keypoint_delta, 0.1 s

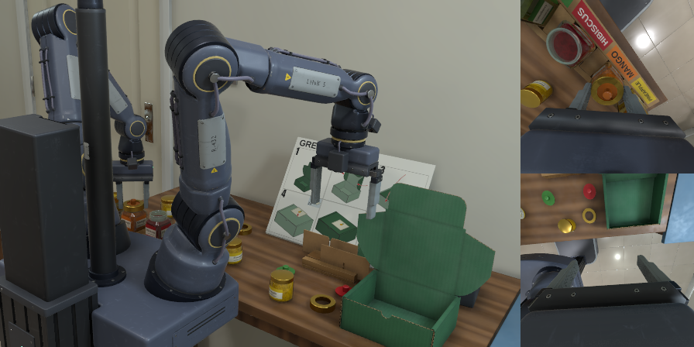R 175 394 1029, 0 100 0, 81 0 -58, 110. L -331 589 1484, 0 100 0, -99 0 -14, 57. Base. Camera 686, 1 31 95, 100 -4 0

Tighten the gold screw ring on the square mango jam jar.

R500500500 L500499500488501498513501502 B500500500
